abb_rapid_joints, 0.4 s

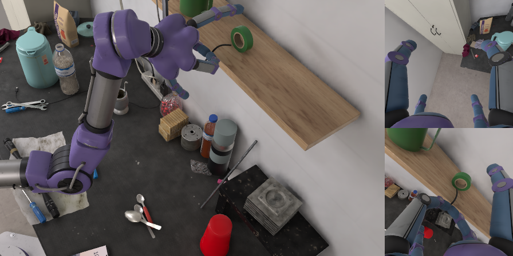R joints 80 45 81 77 -132 137, 656 -652 682, 81 -23 -53, -28 -96 -1, 0, tips 0 -7 164, 121 0 174, 1 8 164, -121 0 175. L joints 52 131 109 -105 116 -84, 319 555 712, 59 33 -73, 58 -81 10, 195, tips 0 110 179, 110 0 179, 0 -110 179, -110 0 179. Camera 69 -1024 1268, 52 35 -78, 63 -77 7
T_ROB_R: MoveAbsJ [80.2,45.0,80.8,77.5,-132.4,137.1], vmax, fine, tool0;
T_ROB_R: g_MoveTo 0.0;
T_ROB_R: Set_thumb [0.0,-7.0,164.4];
T_ROB_R: Set_index [120.8,0.0,174.3];
T_ROB_R: Set_middle [0.6,8.4,164.5];
T_ROB_R: Set_ring [-121.2,0.1,174.7];
T_ROB_L: MoveAbsJ [51.6,130.8,109.1,-105.3,116.0,-84.4], vmax, fine, tool0;
T_ROB_L: g_MoveTo 195.4;
T_ROB_L: Set_thumb [0.0,109.8,178.8];
T_ROB_L: Set_index [109.9,0.0,178.8];
T_ROB_L: Set_middle [0.0,-109.9,178.8];
T_ROB_L: Set_ring [-109.9,0.0,178.8];

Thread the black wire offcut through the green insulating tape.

T_ROB_R: MoveAbsJ [80.1,45.0,80.9,77.4,-132.3,137.0], vmax, fine, tool0;
T_ROB_R: Set_thumb [0.0,-1.9,160.5];
T_ROB_R: Set_index [121.6,0.0,174.2];
T_ROB_R: Set_middle [0.1,1.0,159.3];
T_ROB_R: Set_ring [-121.3,0.1,174.7];
